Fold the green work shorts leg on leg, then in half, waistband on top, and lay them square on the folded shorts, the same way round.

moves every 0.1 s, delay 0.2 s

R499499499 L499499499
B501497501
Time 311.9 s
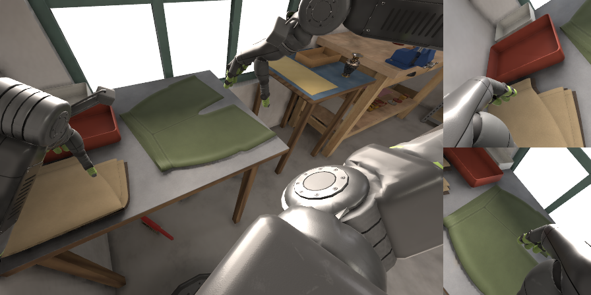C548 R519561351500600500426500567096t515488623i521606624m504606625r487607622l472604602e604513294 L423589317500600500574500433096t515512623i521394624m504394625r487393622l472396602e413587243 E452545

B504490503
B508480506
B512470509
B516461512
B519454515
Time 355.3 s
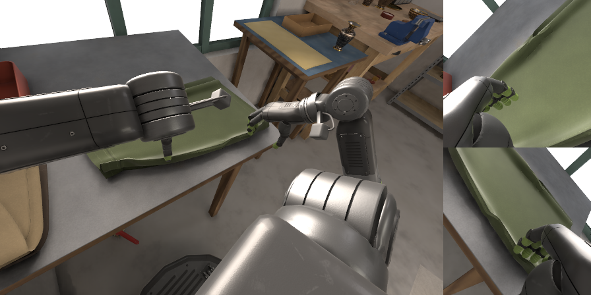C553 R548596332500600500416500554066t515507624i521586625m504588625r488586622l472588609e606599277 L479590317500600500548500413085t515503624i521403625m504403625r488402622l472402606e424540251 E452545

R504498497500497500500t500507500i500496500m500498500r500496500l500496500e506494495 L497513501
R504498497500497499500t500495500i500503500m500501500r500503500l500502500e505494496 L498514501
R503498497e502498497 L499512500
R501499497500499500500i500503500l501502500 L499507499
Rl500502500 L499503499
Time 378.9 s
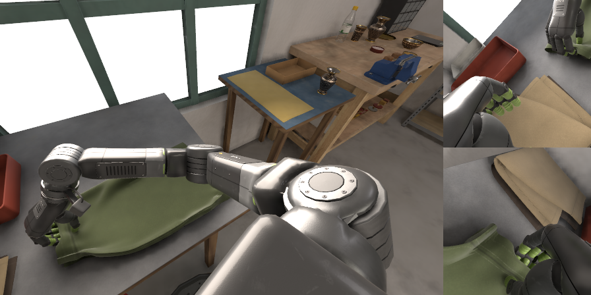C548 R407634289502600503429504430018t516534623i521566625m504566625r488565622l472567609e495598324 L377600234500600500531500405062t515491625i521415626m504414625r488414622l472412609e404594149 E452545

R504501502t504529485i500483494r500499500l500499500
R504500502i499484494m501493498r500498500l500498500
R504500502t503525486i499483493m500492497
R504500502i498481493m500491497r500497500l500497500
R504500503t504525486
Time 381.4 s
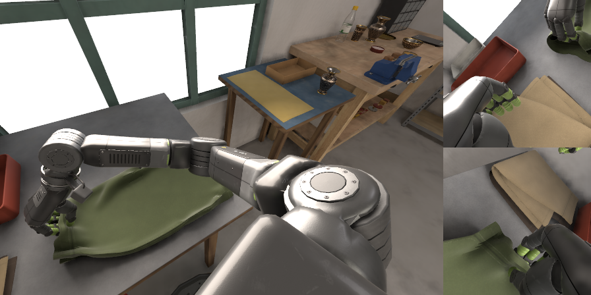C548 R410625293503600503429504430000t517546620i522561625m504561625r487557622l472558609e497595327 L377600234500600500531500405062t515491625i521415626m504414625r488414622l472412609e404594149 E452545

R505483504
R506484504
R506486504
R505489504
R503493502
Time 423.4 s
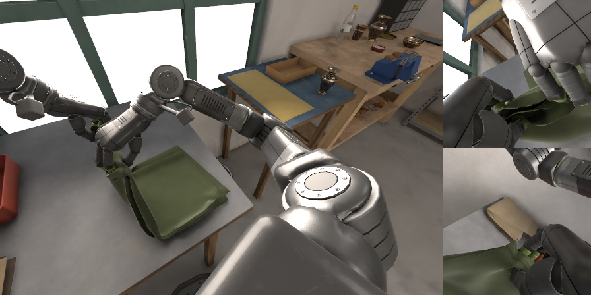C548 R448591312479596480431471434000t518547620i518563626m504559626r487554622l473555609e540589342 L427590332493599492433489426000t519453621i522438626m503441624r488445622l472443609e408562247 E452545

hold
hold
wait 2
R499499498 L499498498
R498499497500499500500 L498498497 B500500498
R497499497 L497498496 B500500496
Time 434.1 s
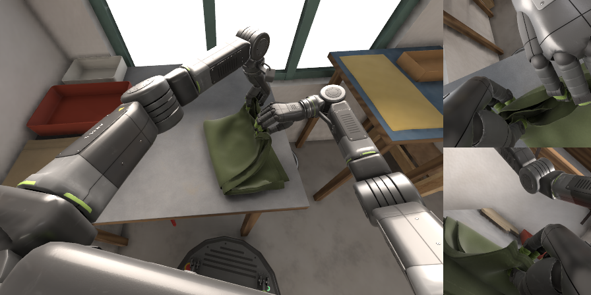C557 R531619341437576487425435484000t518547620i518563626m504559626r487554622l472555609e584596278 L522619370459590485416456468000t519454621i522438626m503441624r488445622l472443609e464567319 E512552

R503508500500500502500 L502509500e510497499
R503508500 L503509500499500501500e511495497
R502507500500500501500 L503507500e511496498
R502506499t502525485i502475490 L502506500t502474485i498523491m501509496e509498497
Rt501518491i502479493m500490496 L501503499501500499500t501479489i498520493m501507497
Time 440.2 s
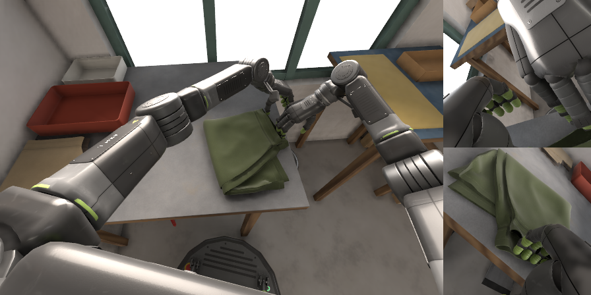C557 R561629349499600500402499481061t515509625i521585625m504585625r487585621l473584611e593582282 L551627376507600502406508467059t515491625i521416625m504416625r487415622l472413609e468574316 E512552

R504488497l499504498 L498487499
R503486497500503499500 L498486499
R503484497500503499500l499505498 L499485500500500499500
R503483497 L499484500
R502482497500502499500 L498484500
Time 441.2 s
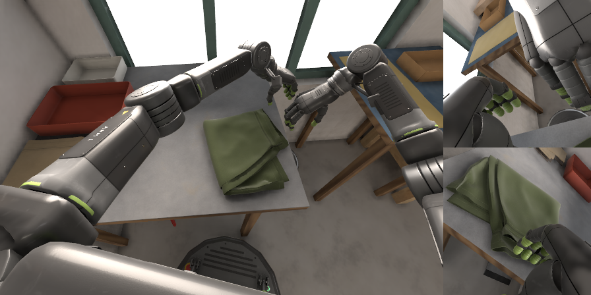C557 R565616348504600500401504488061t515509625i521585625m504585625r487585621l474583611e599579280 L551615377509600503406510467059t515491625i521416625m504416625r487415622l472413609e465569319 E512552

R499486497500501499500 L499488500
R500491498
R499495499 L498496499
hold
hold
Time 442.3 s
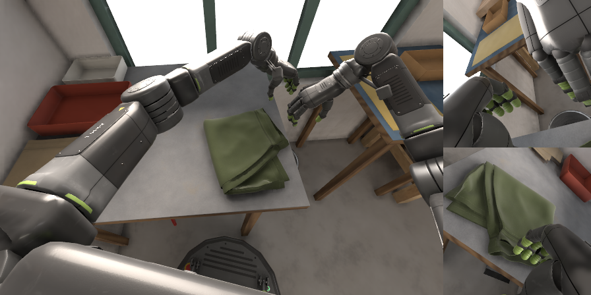C557 R565611347505600500401505490061t515509625i521585625m504585625r487585621l474583611e599577278 L550611377509600503406509467059t515491625i521416625m504416625r487415622l472413609e463566318 E512552

B449531498
B451531498
B458527498
B468520499
B481511499
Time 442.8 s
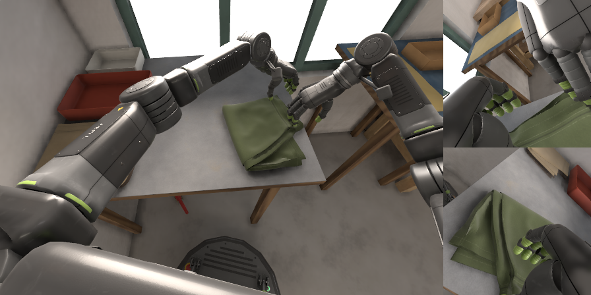C557 R566610347505600501401505490061t515509625i521585625m504585625r487585621l474583611e600577279 L551610378510599504406511467060t515491625i521416625m504416625r487415622l472413609e463567319 E512552

hold
hold
hold
hold
hold
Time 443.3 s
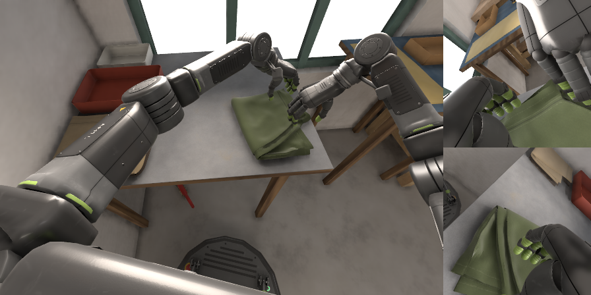C557 R565611347505600500401505490061t515509625i521585625m504585625r487585621l474583611e600577280 L551611378510599503406510467060t515491625i521416625m504416625r487415622l472413609e464567319 E512552

hold
hold
hold
hold
hold
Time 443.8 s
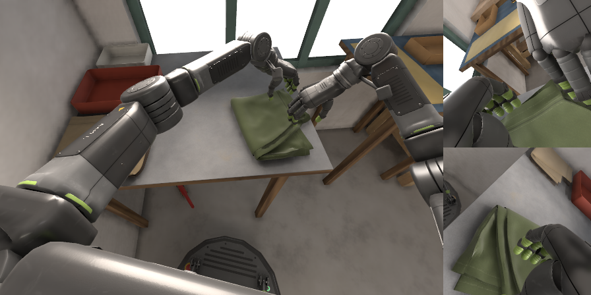C557 R565611347505600500401505490061t515509625i521585625m504585625r487585621l474583611e601577280 L551610378510599504406510467060t515491625i521416625m504416625r487415622l472413609e464567320 E512552

hold
R497498498500503500500t500502500i500498500m500499500 L497498499
R496497498500506501500t500500499i500501500m500500499r500501500 L495499499m500499500
R495497497501509501500m500501500 L494499498
R495496497501509501500t500498500m500501500l499505498 L493499498
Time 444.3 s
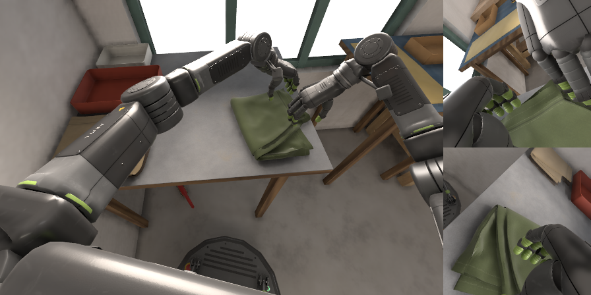C557 R565611347505600500400505492059t515510625i521584625m504584625r487585621l474583611e601577279 L550610378510599504406510467060t515491625i521416625m504416625r487415622l472413609e463567319 E512552

R494497496501510501500 L493499498
R494497497500511501500l500501500 L492499498i500499500l500499500
R493497497500512501500 L492499498
R493496497501512501500t500499500m500501500r500501500l499502499 L492499499
R492496496501513501500l499504499 L492499498
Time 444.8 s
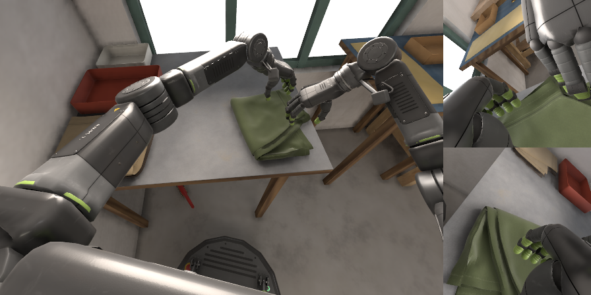C557 R563610346503600500401503510062t515508625i521585625m504585625r487586621l474584611e604580275 L548610377510599504406510467060t515491625i521416625m504415625r487415622l472412609e459568320 E512552

R492496496501514501500i500501500l499504499 L492499498
R491497495500514501500m500501500 L490499498
R491497495501515501500t500499500i500502500m500501500r500501500l499503499 L490499498500499500500t500501500i500499500m500499500r500499500
R491497495501516501500i500501500 L490498498
R491497495501516502500t500499500i500501500m500501500r500501500l500502499 L490498498l500499500
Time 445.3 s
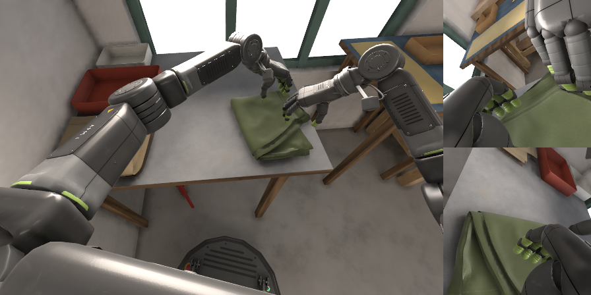C557 R559608345502600501404501529064t515507625i521586625m504586625r487587621l473588610e607583271 L544610377510599504406510467061t515491625i521415625m504415625r487415622l472412609e456569320 E512552

R490497495501516502500 L490499498
R490497495501517502500t500499500i500501500m500501500r500501500l500504499 L490499498t501501500i500499500m500499500r500499500
R489497495501517501500m500501500l499504499 L489499498
R489498495501517501500t500498500i500501500m500501500r500502500l499504499 L489499498
R488498494501517502500i500501500m500501500 L488500498
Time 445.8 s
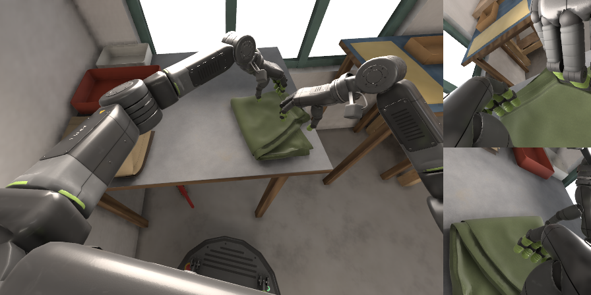C557 R555607343499600502418498557066t515506625i521587625m504587625r487588621l473588610e610587265 L539610377510599504406510466063t515492625i521414625m504414625r487414622l472411609e450570321 E512552

R488499494501518502500i500502500m500502500l500501499 L489499498t500501500r500499500
R488498494501519502500i500501500m500501500 L489499498
R488499494501519501500t500499500i500501500m500501500r500501500 L489499498i500499500m500499500l500499500
R488499494501518501500l499503499 L488499498
R487499494501518500500m500501500 L489498498
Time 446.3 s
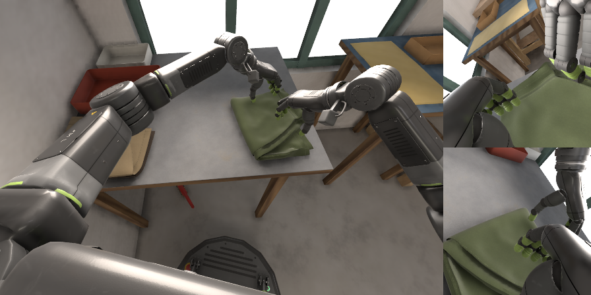C557 R550607341497600504436495577069t515505625i521589625m504589625r487589621l473589609e610589263 L535610376510599504406510466064t515493625i521414625m504414625r487413622l472411609e446571321 E512552

R487500495501518500500 L489499499500499500500
R486499495501518500500t500499500i500501500e490505507 L490499498t500501500m500499500r500499500
R487500495501518500500 L489499498
R487499496501518500500r500501500l500503499 L489499498i500499500
R486500496501518500500 L489499498
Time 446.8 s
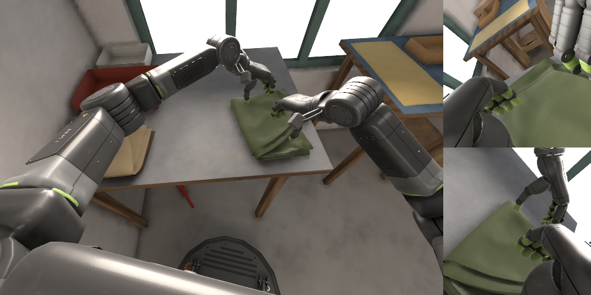C557 R544607338498600506466493594071t515504625i521590626m504590625r487590621l473590609e606593264 L529611376510599504407510465065t515493625i521413625m504413625r487412622l472411609e440572320 E512552

R486500496501517500500m500501500 L489499498t500501499l500498499
R486501496501517500500 L491499498e491498499
R487501496501516500500 L491499498t500501500
R487502497500516499500 L491498498
R487502497500515499500t500499500i500501500r500501500 L491499498i500499500m500499500r500499500
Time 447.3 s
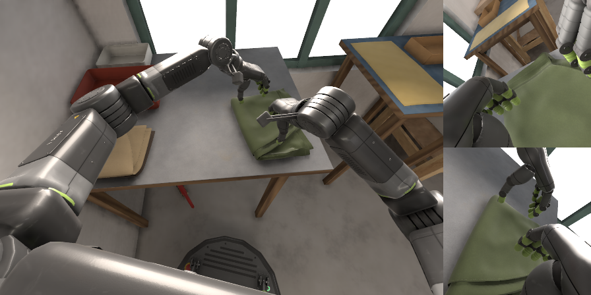C557 R538608337500600509495491600072t515504625i521590626m504591625r487591621l473593608e597597269 L525611375510599504407510465067t515494624i521412625m504412625r487412622l473412610e435571320 E512552

R487501497501515500500 L491499498
R488501497501514500500 L492499498
R489501497501513500500 L493499498500499499500
R489501498500512500500t500499500m500501500l500501500 L493499499t500501500l499496499
R490502498501512500500 L493499499
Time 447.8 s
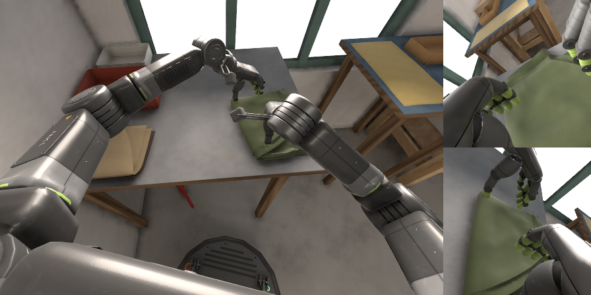C557 R532609336502600509518491598073t515503625i521591626m504591625r487592621l473593608e588600273 L521611375510599504407510465068t515495625i521411625m504411625r487411622l473413610e432572319 E512552

R490502498500512500500e486496510 L494498498
R491502497500511500500e490492511 L494499498
R491500498501510500500i500501500e492489512 L494499498i500499500m500499500r500499500
R491501498501508500500e498483515 L495500498
R493500498501507500500e505473518 L496499498
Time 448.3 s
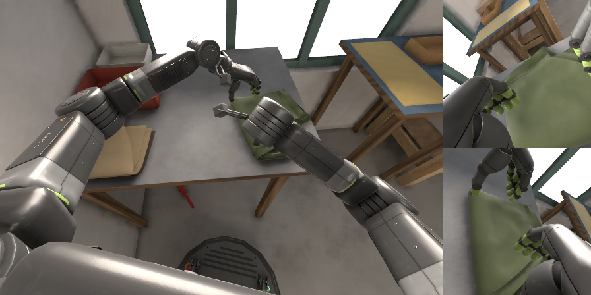C557 R527610335504600509539490592074t515502625i521591626m504592625r487592621l473592608e580599278 L518611374511599504407511464069t515495625i521411625m504411625r487411622l472409609e428573318 E512552

R498500499500505500500e506477514
hold
hold
R500499499500500500500
R500499499
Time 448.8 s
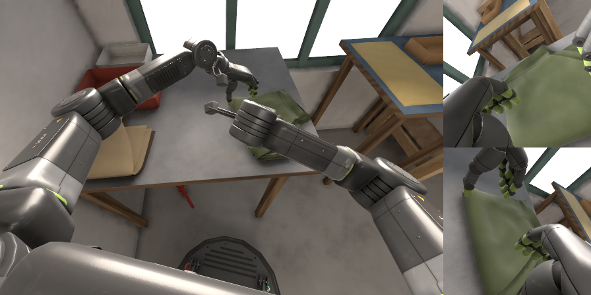C557 R525611335505599510547489588075t515502625i521592626m504592625r487592621l473592608e581591283 L516611374511599504407511464070t515496625i521411625m504411625r487410622l472409609e427573318 E512552

hold
R501499499
R502499499
L501499499
hold
hold
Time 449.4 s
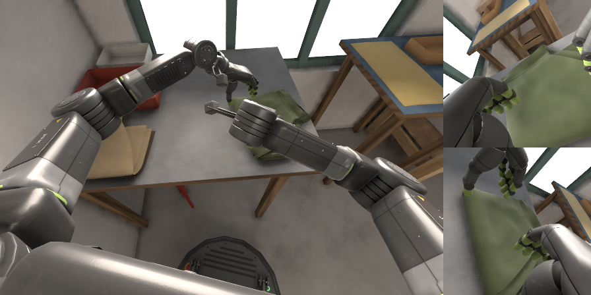C557 R525611335505599509547489588075t515502625i521592626m504592625r487592621l473592608e582591283 L516611374510599504407511464070t515496625i521411625m504411625r487410622l472409609e427573318 E512552

hold
R501503499 L501503499
R501508499 L501508499
R501514500 L500513499
R500516500 L500515499
R499518501 L500518499
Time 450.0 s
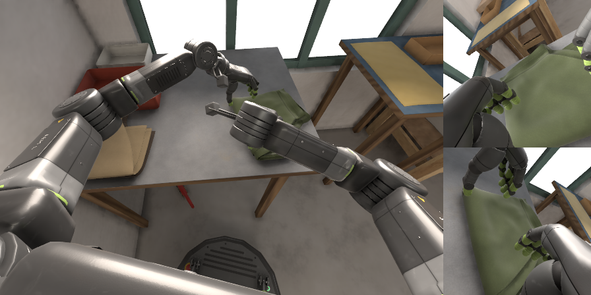C557 R525613335505599509547489588075t515502625i521592626m504592625r487592621l473592608e582592283 L516612374510599504407511464070t515496625i521411625m504411625r487410622l472409609e428573318 E512552

R499519500 L501520499
R500520501 L501521499
R500520501 L501519499
R500519501e501505496 L500519499
R500518500e501503497 L500517499
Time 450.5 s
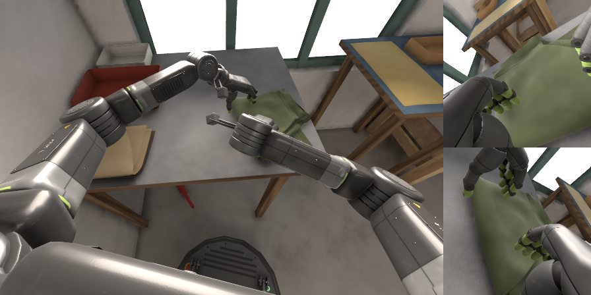C557 R525623336505599509547489588075t515502625i521592626m504592625r487592621l473592608e582597279 L517623374511599504407511465070t515496625i521411625m504411625r487410622l472409609e429579316 E512552

R501515500 L500515499
R500512499 L500511499
L500506499
R500502499
hold
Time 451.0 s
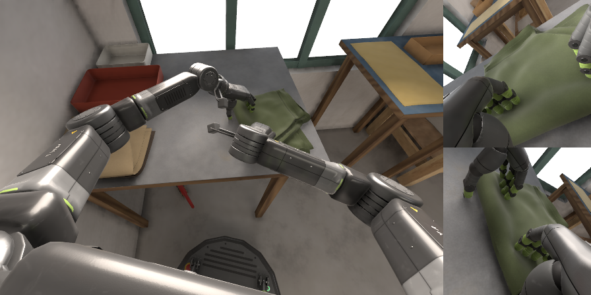C557 R525630336505599509547489588075t515502625i521592626m504592625r487592621l473592608e582598278 L516630374510599504407511464070t515496625i521411625m504411625r487410622l472409609e430582315 E512552

hold
R501501500r501497500l500499501 L501501499r500504500l500503501
R501501501t501508500i500496500m500497500r501495500l500496501 L502501499t500492500i500505500m500503500r500506500l500505501
R502501502t501522500i500489501m500494500 L503501500t501478499i500512500m500506500
Rt502528498i499486500m500492499r500497500 Lt502472498i500514500m500508500l500503500
R502501501t503536494i499480499m500488499r500496500l499497500 L502500500t503464492i500520498m501512499r500505500l500504499
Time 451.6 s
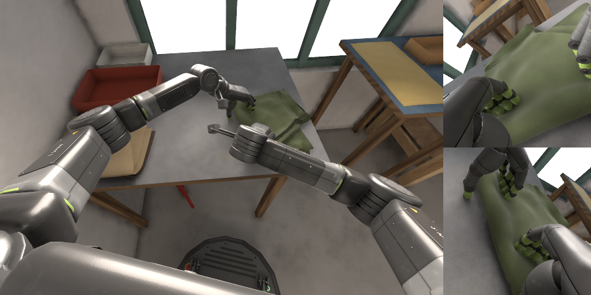C557 R525631337505599509547489588072t515503625i521590625m504590625r488588621l473590609e582598278 L517630375510599504407511464066t515494625i521413625m504412625r487414622l472413610e431582315 E512552

R501500501t503530490i499477496m500485498r500491500l499492500 L501500500t502473491i500521496m501515498r500510500l500510500
R501500500t499484501i501499499m500497501r500496500l499498500 L501500499500500501500t500487495i500516497m500513498r500513500l500513500
R501500500t498472504i501502500m500499502r500496500l500496500 L501500500t499500501i500508499m500509500r500512500
R501500500t497466505i501507501 L501500500t499508503i499502500m500502500r500505500l500504500
R502500501t499491501i501501501m500498501r500495500l500495500 L501501500t498514504i500497501m500498501r500500499l500499500
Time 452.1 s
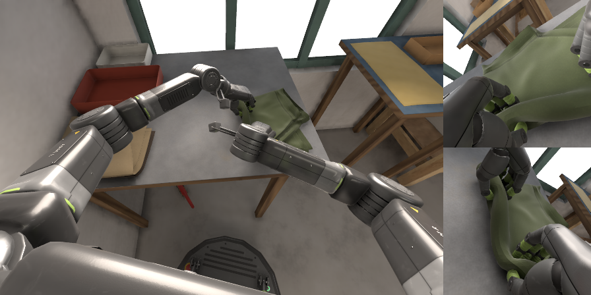C557 R526631338505599510547489588030t517531622i520575624m504577624r488581621l472583609e582598278 L518630375511599504407511465013t517459619i521432624m504429623r487426622l472425610e432582316 E512552

R502500502t500504500 L501501500t498518503i500493501m500495501r500496500l500495500
R502500502t500506500i500498500m500497500r500498500l500498500 L501500501t499513503i500495502m500498502r500498500l500498500
R502500502t500507500i500496500r500497500l500496500 L502500501i500496502
Rt500505500i500495500m500496500r500495500l500495500 L503500500t500499501i500500501m500501501r500503500l500502500
R502500501t500505500i500495500l500495500 L503500500t500492499i500503499m500501500r500507500l500507500
